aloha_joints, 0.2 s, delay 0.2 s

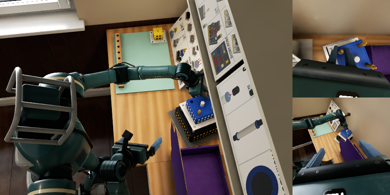R joints 84 38 -31 128 -90 89 9, 364 -61 516, 46 69 -56, 89 -32 33, 110. L joints 55 30 -32 73 -137 76 6, 677 278 209, 57 -12 -81, -20 -98 0, 23. Torso joints 411. Base. Camera 357 -547 1623, 2 51 -86, 100 -7 -1
[0.954, 0.524, -0.554, 1.267, -2.395, 1.327, 0.101, 0.21, 1.458, 0.658, -0.541, 2.241, -1.568, 1.551, 0.149, 1.00, 0.411, 0.000, 0.000, 0.000]

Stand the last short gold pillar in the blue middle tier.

[0.958, 0.528, -0.552, 1.274, -2.392, 1.336, 0.103, 0.26, 1.459, 0.657, -0.541, 2.241, -1.568, 1.551, 0.149, 1.00, 0.411, 0.000, 0.000, 0.000]
